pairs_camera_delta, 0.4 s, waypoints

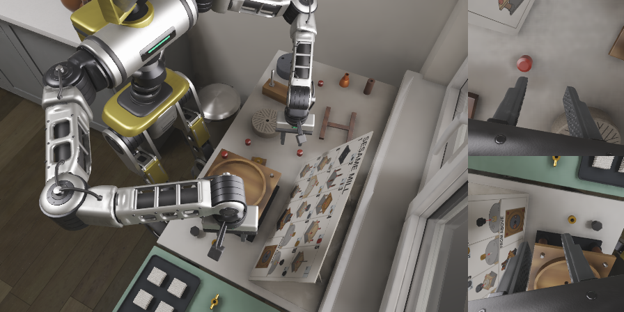R -3 181 833, 4 53 85, -100 -4 7, 38. L 187 -48 1186, 3 53 84, -99 -10 11, 45. Base. Camera 1033, -3 -53 -85

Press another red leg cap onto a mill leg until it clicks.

R: position x=+0 y=+0 z=+0 | L: position x=+3 y=-1 z=-5 rotation rx=-0.2 ry=-2.4 rz=-3.8 | base forward=+0 left=+0 turn_left=+0.0
